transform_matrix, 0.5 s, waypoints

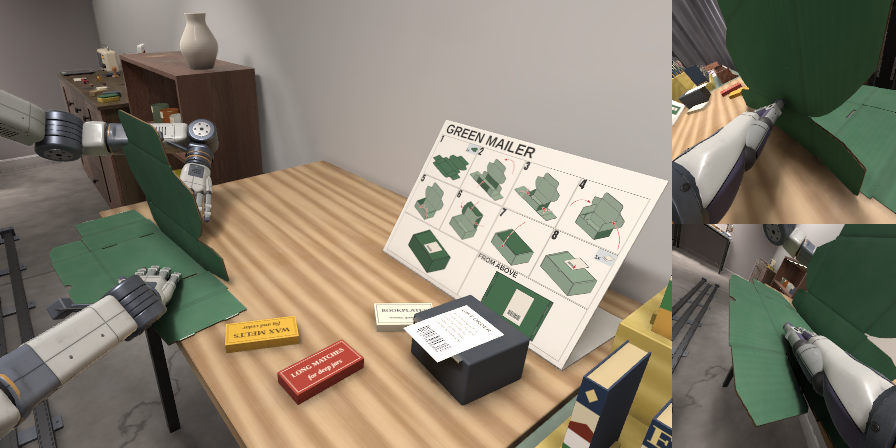R 391 -40 757, -4 37 -93, 24 90 35, 29, tips 56 104 74, 27 144 97, 4 153 102, -18 144 98, -40 122 85. L 496 222 825, -36 -15 -92, 12 97 -20, 29, tips 56 -104 74, 26 -141 101, 5 -154 102, -18 -142 101, -39 -121 88. Base. Camera 433 -816 1293, 37 82 -44, 91 -41 0
right matrix: -0.970 0.242 -0.038 0.391 0.211 0.905 0.370 -0.040 0.124 0.351 -0.928 0.757; gripper: 0.029; thumb: 0.056 0.104 0.074; index: 0.027 0.144 0.097; middle: 0.004 0.153 0.102; ring: -0.018 0.144 0.098; little: -0.040 0.122 0.085
left matrix: -0.926 0.121 -0.358 0.496 0.183 0.972 -0.145 0.222 0.331 -0.200 -0.922 0.825; gripper: 0.029; thumb: 0.056 -0.104 0.074; index: 0.026 -0.141 0.101; middle: 0.005 -0.154 0.102; ring: -0.018 -0.142 0.101; little: -0.039 -0.121 0.088
base: 0.000 0.000 0.000

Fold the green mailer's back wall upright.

right matrix: -0.963 0.262 -0.070 0.390 0.225 0.917 0.330 -0.044 0.150 0.302 -0.941 0.747; gripper: 0.028; thumb: 0.055 0.103 0.075; middle: 0.001 0.150 0.105; ring: -0.021 0.130 0.110; little: -0.041 0.121 0.087
left matrix: -0.873 -0.124 -0.471 0.453 -0.045 0.983 -0.176 0.211 0.485 -0.132 -0.864 0.820; thumb: 0.056 -0.105 0.074; index: 0.027 -0.145 0.094; ring: -0.017 -0.143 0.099; little: -0.040 -0.123 0.085
